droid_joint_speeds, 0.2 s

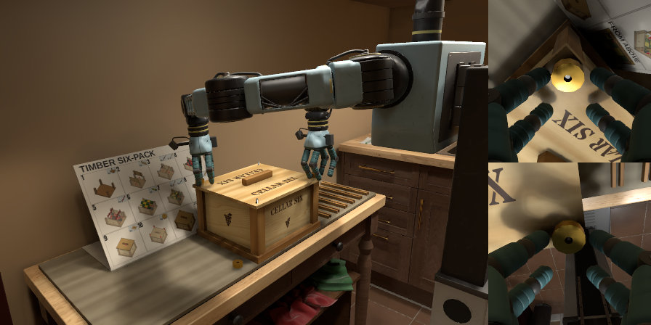R joints 73 15 -88 111 -102 92 14, 314 29 199, -8 1 -100, -14 -99 1, 33, tips 18 -25 131, 19 25 132, -19 24 131, -19 -24 131. L joints 83 46 -91 74 -89 84 -14, 550 284 199, -5 -6 -100, 75 -66 0, 33, tips 19 25 131, 19 -24 131, -19 -24 131, -19 24 131. Torso joints 859. Base. Camera -273 914 533, 69 -67 -27, -70 -71 -3

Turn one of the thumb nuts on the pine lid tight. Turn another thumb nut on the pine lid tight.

[0.15, 0.03, -0.13, 0.00, 0.09, -0.01, -1.97, 0.71, 0.000, 0.000, 0.000, 0.000, 0.000, 0.000, 0.000, 0.000, 0.000, 0.000, 0.000, 0.000, -0.02, 0.01, 0.03, 0.00, -0.04, -0.16, 2.05, 0.71, 0.000, 0.000, 0.000, 0.000, 0.000, 0.000, 0.000, 0.000, 0.000, 0.000, 0.000, 0.000, 0.000, 0.000, 0.000, 0.00]
